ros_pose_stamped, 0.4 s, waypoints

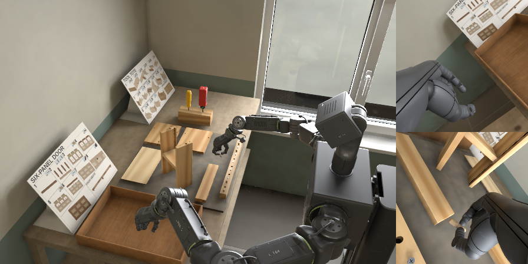R 537 -498 894, 0 0 -100, 90 44 0, 0, tips 15 30 90, 16 46 91, 6 38 54, -8 35 48, -18 35 44. L 617 201 1103, -1 1 -100, -100 0 1, 14, tips 13 -21 104, 13 -58 106, 5 -36 63, -9 -34 56, -18 -33 50. Base. Camera 222 1004 2134, 22 -78 -58, -96 -29 2
right_pose: {position: {x: 0.5366, y: -0.4975, z: 0.8938}, orientation: {x: 0.531, y: 0.847, z: 0.001, w: 0.001}}
right_gripper: {position: 0.0000}
right_thumb: {thumb_x: 0.0150, thumb_y: 0.0302, thumb_z: 0.0896}
right_index: {index_x: 0.0156, index_y: 0.0462, index_z: 0.0910}
right_middle: {middle_x: 0.0056, middle_y: 0.0376, middle_z: 0.0538}
right_ring: {ring_x: -0.0080, ring_y: 0.0348, ring_z: 0.0484}
right_little: {little_x: -0.0181, little_y: 0.0348, little_z: 0.0436}
left_pose: {position: {x: 0.6174, y: 0.2009, z: 1.1027}, orientation: {x: -0.707, y: 0.707, z: 0.004, w: 0.000}}
left_gripper: {position: 0.0140}
left_thumb: {thumb_x: 0.0129, thumb_y: -0.0205, thumb_z: 0.1042}
left_index: {index_x: 0.0126, index_y: -0.0579, index_z: 0.1058}
left_middle: {middle_x: 0.0050, middle_y: -0.0363, middle_z: 0.0626}
left_ring: {ring_x: -0.0086, ring_y: -0.0336, ring_z: 0.0557}
left_little: {little_x: -0.0183, little_y: -0.0328, little_z: 0.0496}
base: {forward: 0.0000, left: 0.0000, turn_left: 0.000}

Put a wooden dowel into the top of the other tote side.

right_pose: {position: {x: 0.5442, y: -0.4845, z: 1.0446}, orientation: {x: 0.519, y: 0.853, z: -0.014, w: 0.047}}
right_thumb: {thumb_x: 0.0154, thumb_y: 0.0330, thumb_z: 0.0884}
right_index: {index_x: 0.0162, index_y: 0.0428, index_z: 0.0893}
right_middle: {middle_x: 0.0056, middle_y: 0.0376, middle_z: 0.0537}
right_ring: {ring_x: -0.0085, ring_y: 0.0353, ring_z: 0.0483}
right_little: {little_x: -0.0179, little_y: 0.0348, little_z: 0.0435}
left_pose: {position: {x: 0.6173, y: 0.2009, z: 1.1027}, orientation: {x: -0.707, y: 0.707, z: 0.004, w: 0.000}}
left_gripper: {position: 0.0135}
left_thumb: {thumb_x: 0.0130, thumb_y: -0.0206, thumb_z: 0.1042}
left_index: {index_x: 0.0125, index_y: -0.0578, index_z: 0.1057}
left_middle: {middle_x: 0.0049, middle_y: -0.0363, middle_z: 0.0627}
left_ring: {ring_x: -0.0087, ring_y: -0.0337, ring_z: 0.0550}
left_little: {little_x: -0.0181, little_y: -0.0328, little_z: 0.0496}
base: {forward: 0.0000, left: 0.0002, turn_left: 0.000}
